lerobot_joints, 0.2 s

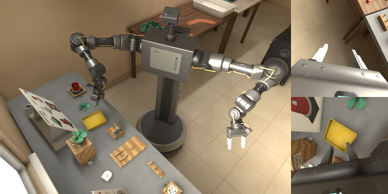R joints 110 51 -126 125 -66 -21 62, 487 -371 135, 33 -11 -94, -94 -15 -31, 40. L joints -29 100 13 122 -55 -33 -29, 448 573 156, 50 29 -82, 50 -87 0, 73. Torso joints 742. Base. Camera 1200 288 1216, -63 -25 -73, -38 92 1
{"right_j1.pos": 110.4, "right_j2.pos": 51.0, "right_j3.pos": -125.8, "right_j4.pos": 125.0, "right_j5.pos": -66.3, "right_j6.pos": -20.7, "right_j7.pos": 62.3, "right_grip.pos": 37, "left_j1.pos": -29.1, "left_j2.pos": 100.1, "left_j3.pos": 12.7, "left_j4.pos": 122.2, "left_j5.pos": -54.9, "left_j6.pos": -32.7, "left_j7.pos": -29.3, "left_grip.pos": 66, "t1.pos": 742.4, "forward.pos": 0.0, "left.pos": 0.0, "turn_left.pos": 0.0}

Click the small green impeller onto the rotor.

{"right_j1.pos": 107.1, "right_j2.pos": 62.1, "right_j3.pos": -124.5, "right_j4.pos": 127.3, "right_j5.pos": -65.7, "right_j6.pos": -30.1, "right_j7.pos": 32.2, "right_grip.pos": 37, "left_j1.pos": -29.1, "left_j2.pos": 100.2, "left_j3.pos": 12.7, "left_j4.pos": 122.4, "left_j5.pos": -55.0, "left_j6.pos": -32.8, "left_j7.pos": -29.1, "left_grip.pos": 66, "t1.pos": 742.4, "forward.pos": 0.0, "left.pos": 0.0, "turn_left.pos": 0.0}
